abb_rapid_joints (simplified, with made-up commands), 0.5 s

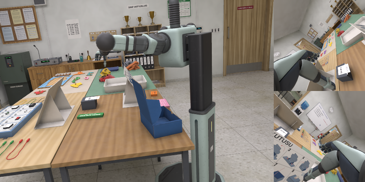R joints 126 73 63 128 37 21 -62, 518 -222 1158, 39 14 -91, 86 31 41, 81, tips 12 -10 103, 18 90 104, 4 89 105, -10 90 102. L joints 119 73 71 129 39 23 -62, 517 213 1159, 39 -14 -91, -85 32 -42, 81, tips 13 11 103, 18 -89 104, 4 -90 105, -11 -90 102. Torso joints 834. Base. Camera -599 1254 1355, 60 -75 -27, -79 -60 -10
T_ROB_R: MoveAbsJ [125.7,73.3,62.9,128.4,37.4,21.5,-62.0], v10, fine, tool0;
T_ROB_R: g_MoveTo 80.6;
T_ROB_R: Set_thumb [12.4,-10.2,103.3];
T_ROB_R: Set_index [17.6,89.7,104.0];
T_ROB_R: Set_middle [3.6,89.4,105.1];
T_ROB_R: Set_ring [-10.4,90.2,102.0];
T_ROB_L: MoveAbsJ [118.7,72.8,71.0,129.1,39.3,23.2,-62.0], v10, fine, tool0;
T_ROB_L: g_MoveTo 80.6;
T_ROB_L: Set_thumb [13.0,10.6,103.2];
T_ROB_L: Set_index [17.6,-89.2,104.1];
T_ROB_L: Set_middle [3.6,-90.1,105.2];
T_ROB_L: Set_ring [-10.7,-90.2,102.0];
Set_torso [833.8];
Set_base [0.0,0.0,0.0];

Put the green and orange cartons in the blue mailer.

T_ROB_R: MoveAbsJ [125.9,73.4,63.0,128.8,37.7,21.6,-61.8], v80, fine, tool0;
T_ROB_R: Set_thumb [12.4,-10.2,103.4];
T_ROB_R: Set_index [18.1,90.0,104.2];
T_ROB_R: Set_middle [3.3,89.2,105.6];
T_ROB_R: Set_ring [-10.4,90.4,102.0];
T_ROB_L: MoveAbsJ [118.9,73.2,71.1,129.4,39.4,23.2,-61.9], v150, fine, tool0;
T_ROB_L: Set_thumb [13.0,10.8,103.4];
T_ROB_L: Set_index [17.5,-89.6,104.5];
T_ROB_L: Set_middle [3.6,-89.9,105.2];
T_ROB_L: Set_ring [-10.6,-90.9,101.9];
Set_base [32.6,-2.9,-3.5];
